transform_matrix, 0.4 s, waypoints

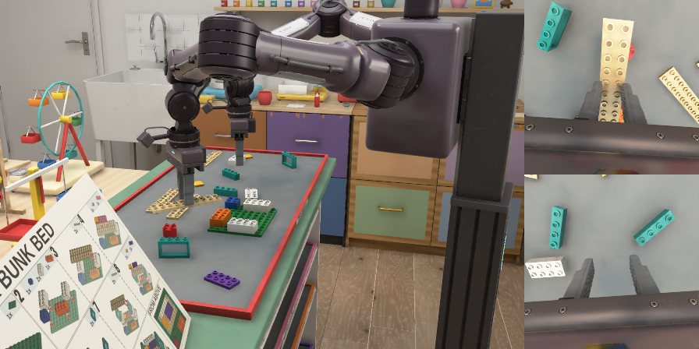R 534 -68 86, 0 0 -100, 49 -87 0, 45. L 476 281 99, 0 0 -100, 81 -59 0, 25. Base. Camera -184 1219 530, 43 -85 -32, -89 -45 0
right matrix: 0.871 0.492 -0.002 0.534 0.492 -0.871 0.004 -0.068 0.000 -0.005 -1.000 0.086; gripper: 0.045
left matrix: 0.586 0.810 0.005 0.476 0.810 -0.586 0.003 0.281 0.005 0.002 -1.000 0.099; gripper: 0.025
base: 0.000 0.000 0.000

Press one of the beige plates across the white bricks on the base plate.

right matrix: 0.733 0.681 0.001 0.593 0.681 -0.733 -0.001 -0.199 0.001 0.002 -1.000 0.078
left matrix: 0.171 0.985 0.000 0.418 0.985 -0.171 -0.002 0.209 -0.002 0.000 -1.000 0.089; gripper: 0.014
